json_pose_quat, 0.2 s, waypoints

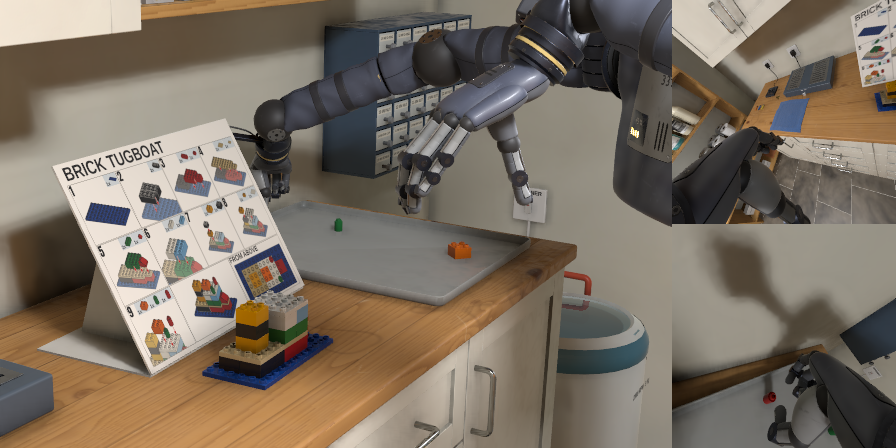R 524 -721 45, 0 0 -100, -7 -100 0, 20, tips 17 23 106, 17 71 107, 7 44 74, -10 40 66, -22 39 60. L 461 282 328, 0 0 -100, -100 0 0, 96, tips 15 12 123, 21 -106 124, 4 -106 125, -13 -107 122, -28 -104 102. Camera 800 1291 589, -20 -94 -27, -98 20 2
{"right": {"position": [0.524, -0.721, 0.045], "rotation": [0.001, -0.999, 0.034, -0.001], "gripper": 0.020, "thumb": [0.017, 0.023, 0.106], "index": [0.017, 0.071, 0.107], "middle": [0.007, 0.044, 0.074], "ring": [-0.010, 0.040, 0.066], "little": [-0.022, 0.039, 0.060]}, "left": {"position": [0.461, 0.282, 0.328], "rotation": [0.000, -0.707, 0.707, 0.000], "gripper": 0.096, "thumb": [0.015, 0.012, 0.123], "index": [0.021, -0.106, 0.124], "middle": [0.004, -0.106, 0.125], "ring": [-0.013, -0.107, 0.122], "little": [-0.028, -0.104, 0.102]}}

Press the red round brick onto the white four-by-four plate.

{"right": {"position": [0.526, -0.720, 0.015], "rotation": [0.000, -0.999, 0.032, -0.001], "gripper": 0.013, "thumb": [0.017, 0.028, 0.106], "index": [0.017, 0.067, 0.107], "middle": [0.007, 0.043, 0.074], "little": [-0.021, 0.038, 0.060]}, "left": {"position": [0.460, 0.283, 0.328]}}
